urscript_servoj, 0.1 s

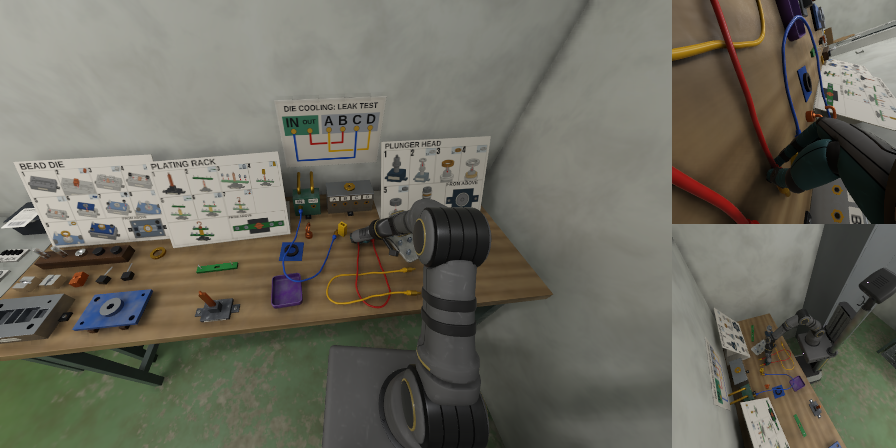R joints -3 36 -3 104 72 43 -159, 532 113 13, 44 3 -90, -6 100 0, 0, tips 13 30 105, 13 47 106, 6 37 57. Torso joints 539. Base. Head 3 47. Camera 19 164 661, 68 4 -74, 6 -100 0
servoj([-0.0566, 0.6276, -0.0601, 1.8121, 1.2620, 0.7444, -2.7747])
rq_move(255)
set_thumb([0.013, 0.030, 0.105])
set_index([0.013, 0.047, 0.106])
set_middle([0.006, 0.037, 0.057])
set_torso([0.539])
set_base([0.000, 0.000, 0.0000])
set_head([0.0603, 0.8271])

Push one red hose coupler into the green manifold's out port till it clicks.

servoj([-0.0676, 0.5750, -0.0717, 1.8267, 1.2264, 0.7595, -2.7235])
set_thumb([0.013, 0.036, 0.103])
set_index([0.014, 0.042, 0.104])
set_base([0.000, 0.000, -0.0001])
